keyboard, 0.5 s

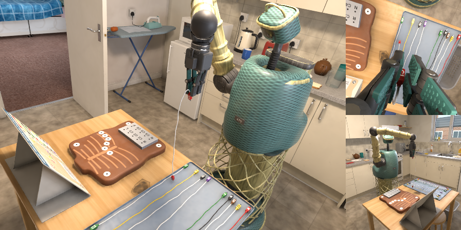R 124 374 821, 3 100 3, 73 0 -68, 11. Base. Camera 846, 6 51 86, 99 -12 0

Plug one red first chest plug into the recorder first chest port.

> d8 r3 w17 k1 j1 x5
